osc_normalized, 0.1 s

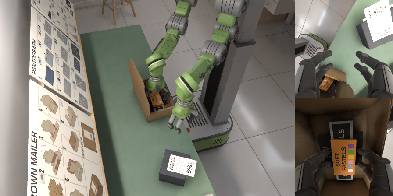R 427 239 836, 0 0 -100, -100 -3 0, 71, tips 19 -44 146, 18 43 147, -18 43 147, -18 -43 147. L 389 511 953, 0 0 -100, 85 53 0, 59, tips 18 37 146, 18 -37 146, -18 -37 147, -18 37 147. Base. Camera 697 1133 1919, -16 -63 -76, -97 26 -1

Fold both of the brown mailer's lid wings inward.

[0.000, 0.000, 0.000, 0.000, 0.000, 0.000, -0.25, 0.000, 0.000, 0.000, 0.000, 0.000, 0.000, 0.000, 0.000, 0.000, 0.000, 0.000, 0.000, 0.000, 0.000, 0.000, 0.000, 0.000, 0.000, 0.06, 0.000, 0.000, 0.000, 0.000, 0.000, 0.000, 0.000, 0.000, 0.000, 0.000, 0.000, 0.000, 0.000, 0.000, 0.000]
